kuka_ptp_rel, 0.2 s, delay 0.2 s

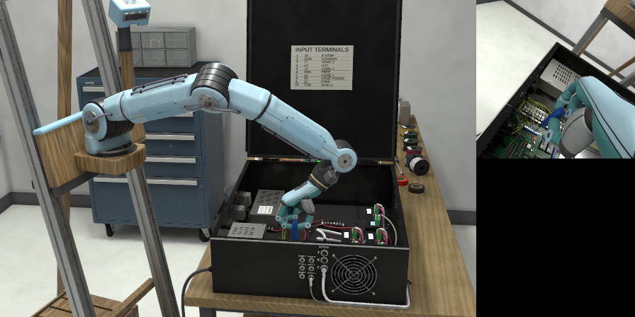R joints 14 67 38 72 137 -95 17, 799 -77 886, 1 -17 -98, -95 -30 4, 3, tips 17 33 106, 19 58 108, 6 45 65, -10 43 58, -22 41 53. Torso joints 686. Camera 1310 -1494 1633, -40 85 -34, 91 42 -3

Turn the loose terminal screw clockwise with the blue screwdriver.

PTP_REL {A1 5.50, A2 2.43, A3 6.62, A4 -0.94, A5 3.13, A6 2.15, A7 15.33}
GRIP(0.0)
